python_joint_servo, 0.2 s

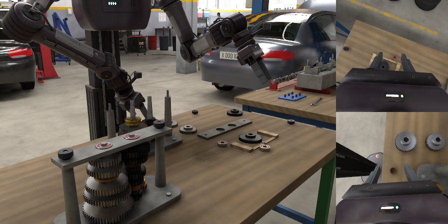R joints 58 34 -120 111 -24 -16 -143, 201 26 63, -19 53 -82, 94 34 0, 68. L joints 13 19 -11 103 11 -84 -150, 593 303 245, 50 27 -82, 47 -88 0, 53. Torso joints 858. Base. Camera 1292 -512 439, -82 50 -29, 53 85 -1
right.servo_j([1.018, 0.587, -2.091, 1.941, -0.424, -0.274, -2.494])
right.gripper.move(0.068)
left.servo_j([0.222, 0.331, -0.196, 1.792, 0.184, -1.475, -2.616])
left.gripper.move(0.053)
torso.move(0.858)
base.move(0.000, 0.000, 0.000)

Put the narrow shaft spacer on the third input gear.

right.servo_j([1.005, 0.576, -2.094, 1.912, -0.412, -0.263, -2.507])
right.gripper.move(0.043)
